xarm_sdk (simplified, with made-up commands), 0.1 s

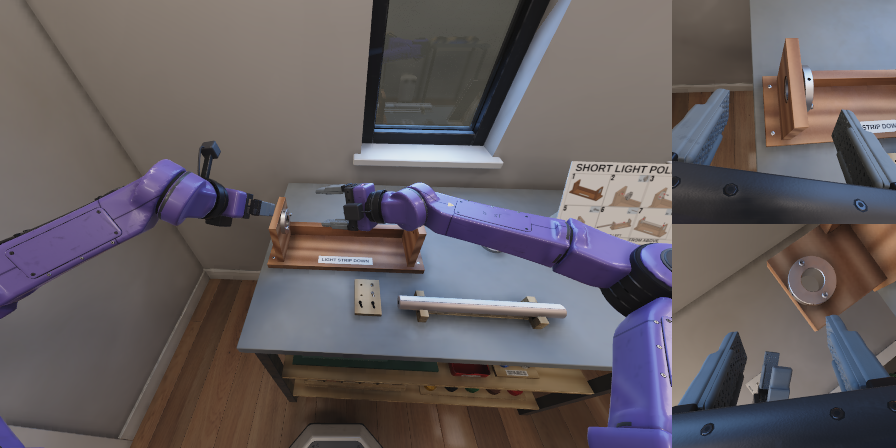R 572 25 222, 42 83 -37, -46 -16 -87, 70. L 551 197 243, 69 -18 -71, -26 -97 0, 90. Base. Head 0 45. Camera 131 0 604, 71 0 -71, 0 -100 0
right.set_servo_cartesian([571.8, 24.7, 222.0, -112.9, 18.3, -34.6])
right.set_gripper_position(631)
left.set_servo_cartesian([551.4, 197.1, 242.9, -180.0, -45.2, -14.9])
left.set_gripper_position(810)
base.move(0.0, 0.0, 0.0)
head.move(0.0, 45.0)

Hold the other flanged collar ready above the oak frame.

right.set_servo_cartesian([571.8, -14.5, 269.1, -119.2, 13.8, -37.4])
left.set_servo_cartesian([551.5, 197.1, 243.0, -179.9, -45.1, -14.9])
base.move(0.2, 0.0, 0.0)
